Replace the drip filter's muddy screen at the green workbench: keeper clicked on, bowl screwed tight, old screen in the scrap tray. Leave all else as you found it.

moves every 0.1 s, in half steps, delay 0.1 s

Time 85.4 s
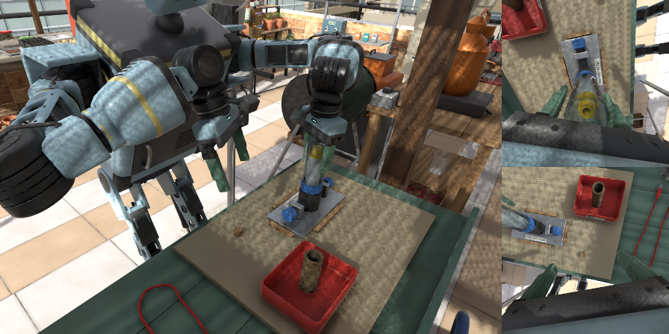C533 R496594387531595491471500404110e425566342 L544607419501600501447500585064e562556493

L500500500500388500500
L500500500500388500500e498486501
L500500500502390499500
L500498500502390499500
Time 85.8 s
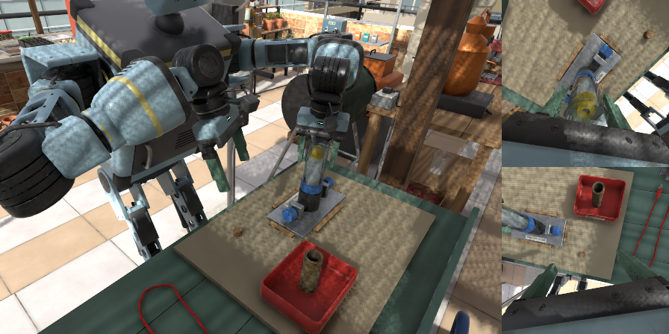C533 R496594387531595491471500404110e425567342 L544607419501600501402500518064e562555493

L500500500500390500500
L500500500499390498500
L500500500500390500500
L497500499500388500500e496482502
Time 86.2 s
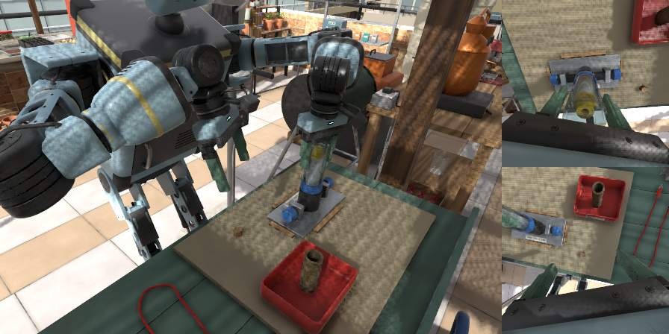C533 R496594387531595491471500404110e425567342 L544606419501600501420501439064e562553493

L500500500500388500500
L500498500500390500500
L500502500500390500500
L500498500502390499500
